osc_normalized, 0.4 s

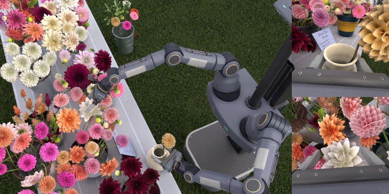R 831 -328 302, 76 6 -65, -26 -88 -39, 110. L 581 22 168, 42 -87 -25, -90 -44 0, 73. Camera 841 488 1608, -20 -48 -86, -91 41 -1

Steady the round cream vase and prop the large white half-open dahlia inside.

[0.046, 0.002, -0.042, 0.000, 0.000, 0.000, -0.99, 0.000, 0.000, 0.000, 0.000, 0.000, 0.000, -0.27]
